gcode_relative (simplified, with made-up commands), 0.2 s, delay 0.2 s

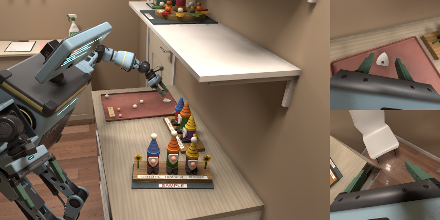R 367 -471 267, 55 -14 -82, -25 -97 0, 110. L 430 708 64, 70 -4 -71, -5 -100 0, 59. Base. Camera 840 -1062 920, -20 86 -48, 97 25 5

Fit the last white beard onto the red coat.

T2 G91 G1 X1.5 Y0.4 Z-8.4 A0.0 B0.0 C-0.5 S59.1
